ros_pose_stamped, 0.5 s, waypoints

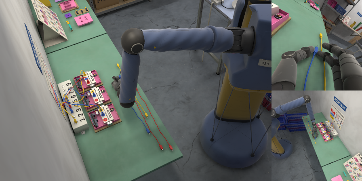R 34 -914 23, -87 -30 -40, -46 78 42, 15, tips 0 -19 176, 15 26 178, -15 11 177. Base. Camera 1211 -521 1375, -61 -15 -78, -14 99 -8
pose: {position: {x: 0.0340, y: -0.9136, z: 0.0231}, orientation: {x: 0.328, y: -0.768, z: -0.041, w: 0.548}}
gripper: {position: 0.0151}
thumb: {thumb_x: 0.0000, thumb_y: -0.0189, thumb_z: 0.1756}
index: {index_x: 0.0152, index_y: 0.0263, index_z: 0.1781}
middle: {middle_x: -0.0152, middle_y: 0.0112, middle_z: 0.1772}
base: {forward: 0.0000, left: 0.0000, turn_left: 0.000}

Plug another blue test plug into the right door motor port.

pose: {position: {x: 0.0346, y: -0.9138, z: 0.0212}, orientation: {x: 0.329, y: -0.769, z: -0.041, w: 0.547}}
gripper: {position: 0.0000}
thumb: {thumb_x: 0.0000, thumb_y: -0.0019, thumb_z: 0.1697}
index: {index_x: 0.0152, index_y: 0.0270, index_z: 0.1780}
middle: {middle_x: -0.0152, middle_y: -0.0036, middle_z: 0.1702}
base: {forward: 0.0000, left: -0.0001, turn_left: 0.000}
